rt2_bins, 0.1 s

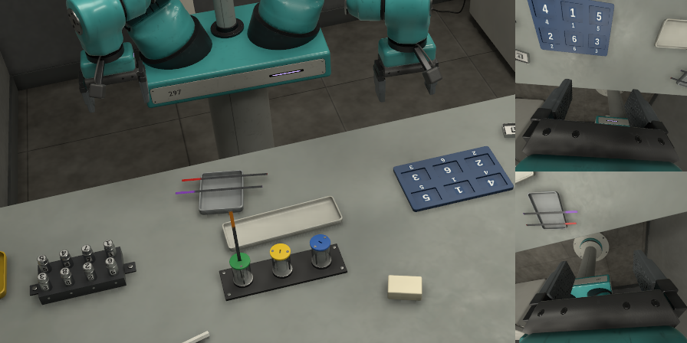R 539 -253 243, 0 0 -100, 0 -100 0, 94. L 620 287 207, 2 -2 -100, -2 -100 2, 85. Camera 1795 -85 1186, -72 4 -69, 16 98 -10

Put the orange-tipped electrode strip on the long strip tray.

0 128 128 128 128 128 128 0 134 120 127 122 120 118 41
